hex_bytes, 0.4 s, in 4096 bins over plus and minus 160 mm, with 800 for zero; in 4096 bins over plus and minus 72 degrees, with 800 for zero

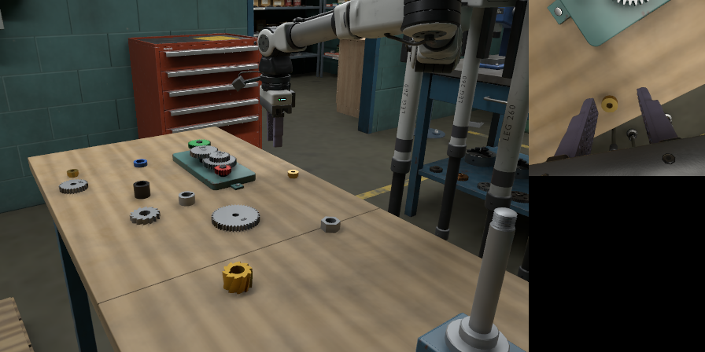R 25 321 1030, 0 100 -1, -26 1 97, 43. Base. Camera 416, 0 38 93, 100 0 0

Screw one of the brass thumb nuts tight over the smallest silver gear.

6546F5A068028025CD9B0800800800
